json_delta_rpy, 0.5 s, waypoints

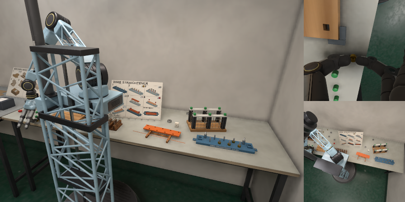R 76 584 10, 0 1 -100, -98 -18 0, 9, tips 0 -20 158, 30 120 161, 0 13 160, -30 120 161. Base. Camera -694 -687 653, 85 38 -36, 41 -91 2

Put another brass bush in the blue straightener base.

{"arm": {"position": {"x": -0.1, "y": -0.3, "z": 13.8}, "grip": 0.00, "thumb": {"thumb_x": 0.0, "thumb_y": 5.4, "thumb_z": -2.3}, "index": {"index_x": 0.0, "index_y": -14.9, "index_z": 10.3}, "middle": {"middle_x": 0.0, "middle_y": -7.8, "middle_z": -3.3}, "ring": {"ring_x": 0.0, "ring_y": -14.9, "ring_z": 10.2}}, "base": {"forward": 0.0, "left": 0.0, "turn_left": 0.1}}
